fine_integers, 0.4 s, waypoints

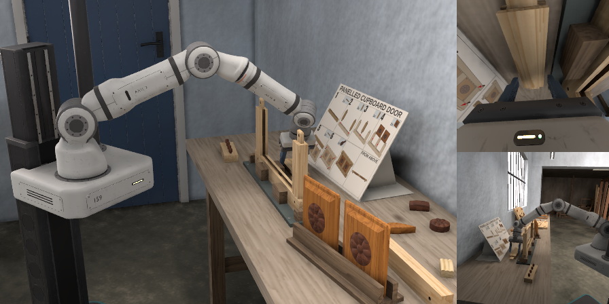R 420 597 42, -39 31 -87, -63 -78 1, 61. Base. Camera 1434 -1016 739, -59 74 -33, 79 62 -2
41974,59707,4178,-27151,9680,7341,6076,0,0,0

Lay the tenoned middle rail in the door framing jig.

41974,59707,1578,-27072,9618,7307,6076,33,0,0
